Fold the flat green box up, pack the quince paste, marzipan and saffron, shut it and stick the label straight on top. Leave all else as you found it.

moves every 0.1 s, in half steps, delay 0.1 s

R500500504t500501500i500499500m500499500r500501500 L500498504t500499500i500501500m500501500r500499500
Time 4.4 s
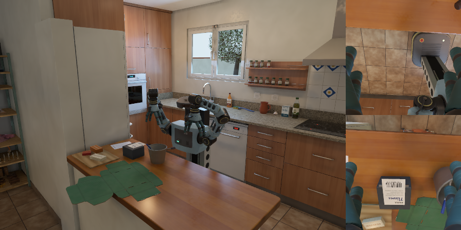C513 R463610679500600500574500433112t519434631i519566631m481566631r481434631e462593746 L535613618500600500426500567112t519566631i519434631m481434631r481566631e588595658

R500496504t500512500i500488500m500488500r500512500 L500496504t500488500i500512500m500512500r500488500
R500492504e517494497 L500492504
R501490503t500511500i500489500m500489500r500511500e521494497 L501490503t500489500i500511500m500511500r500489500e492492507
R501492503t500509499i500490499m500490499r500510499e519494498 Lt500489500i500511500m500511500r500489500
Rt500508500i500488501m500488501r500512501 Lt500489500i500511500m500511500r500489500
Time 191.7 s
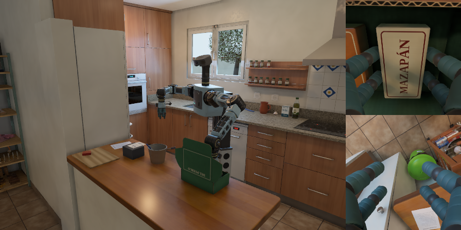C513 R474619755499600501525502403046t518469631i519531631m481531631r481469631e499568827 L553662549500600501571500430049t519532631i519467631m481466631r481532631e594563596

L501504503
hold
L501500503
hold
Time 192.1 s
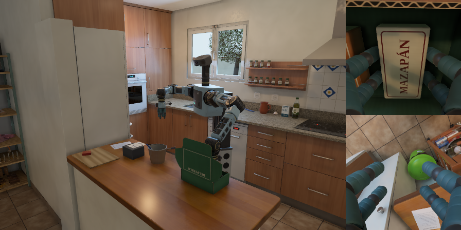C513 R474619755499600501525502403046t518469631i519531631m481531631r481469631e499568827 L553663549500600500571500430049t519532630i519467631m481467631r481532631e594563596

Lt500493499i500512498m500512498r500489498
Lt500498500i500504500m500504500r500496500
Lt500501500i500499500m500499500r500501500
Lt500503500i500497500m500497500r500503500
Lt500505500i500495500m500495500r500505500
Lt500507500i500493500m500493500r500508500
Li500492500m500492500r500506500
Li500493500m500493500
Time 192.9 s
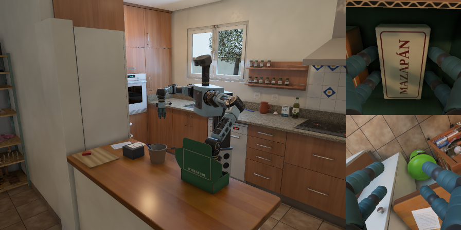C513 R474619755499600501525502403046t518469631i519531631m481531631r481469631e499568827 L553663549500600500571500430063t519539631i519460631m481460631r481539631e593563596

Li500495500m500495500r500501500
hold
L501492503t500501501
L501462503
L501426503i500501500m500500499
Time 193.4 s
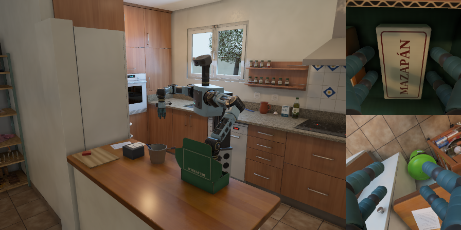C513 R474619755499600501525502403046t518469631i519531631m481531631r481469631e499568827 L553663549500600500571500430068t519541631i519456631m481456631r481540631e594563596

L503396504t500498500i500502500m500502500r500497500
L503382508t500494499i500509500m500509500r500491499
L500390518t500499499i500503500m500504500r500497500
L499404530t500501500m500502500r500502500
